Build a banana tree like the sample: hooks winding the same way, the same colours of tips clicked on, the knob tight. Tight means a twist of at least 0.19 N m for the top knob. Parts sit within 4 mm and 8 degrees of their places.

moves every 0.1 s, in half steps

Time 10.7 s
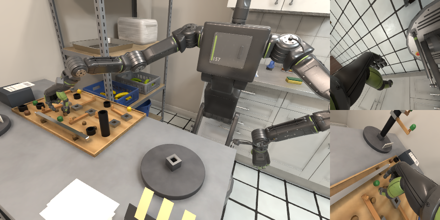C531 R390602408498600500400498501019t515523624i515571625m506544574r490540566l478539560e467560466 L634664413544554571492423564050t515486625i521421626m504420625r488420622l472418609e662564374

L521602535
L521602535500498498500
L521602535500498498500
L523602535502498498500e461568543
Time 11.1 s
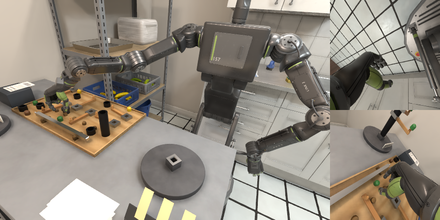C531 R390602408498600500400498501019t515523624i515571625m506544574r490540566l478539560e467560466 L639689422545551573490422561050t515486625i521421626m504420625r488420622l472418609e655579382

L523602535e457568550
L523602535500500498500
L520590531500500498500
L517578526
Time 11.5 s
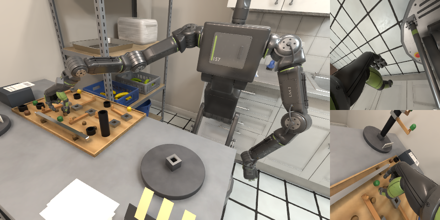C531 R390602408498600500400498501019t515523624i515571625m506544574r490540566l478539560e467560466 L643710429545549574489421560050t515486625i521421626m504420625r488420622l472418609e646594396

L515558517498498500500
L510538510
L505518503
L504506501
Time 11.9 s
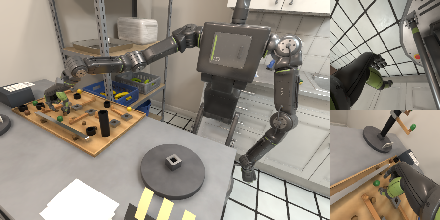C531 R390602408498600500400498501019t515523624i515571625m506544574r490540566l478539560e467560466 L645717432545549574488421560050t515486625i521421626m504420625r488420622l472418609e642600406

hold
L502500500500500500500
L500498500
L500498500
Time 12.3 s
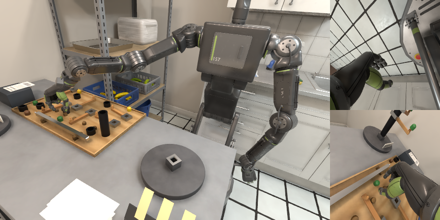C531 R390602408498600500400498501019t515523624i515571625m506544574r490540566l478539560e467560466 L645718432545549574488421560050t515486625i521421626m504420625r488420622l472418609e641600406

hold
R504494503
R504494503500502500500 L504500499
R504494501
L502498500
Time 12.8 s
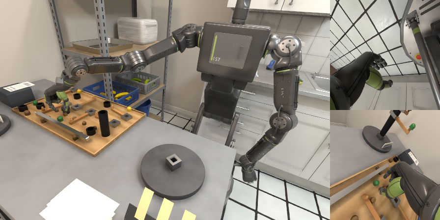C531 R390602409498600500400498502019t515523624i515571625m506544574r490540566l478539560e467560466 L645718431545549574488421560050t515486625i521421626m504420625r488420622l472418609e642600406

hold
hold
R500504502
R497514504
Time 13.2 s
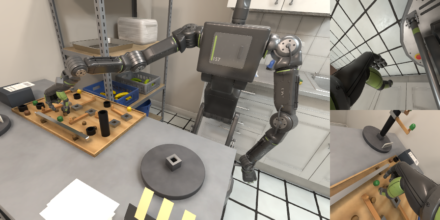C531 R390602408498600500400498502019t515523624i515571625m506544574r490540566l478539560e467560466 L645717431545549574488421560050t515486625i521421626m504420625r488420622l472418609e642600406

R497528504
R499540504500498500500
R500540502
R502534502
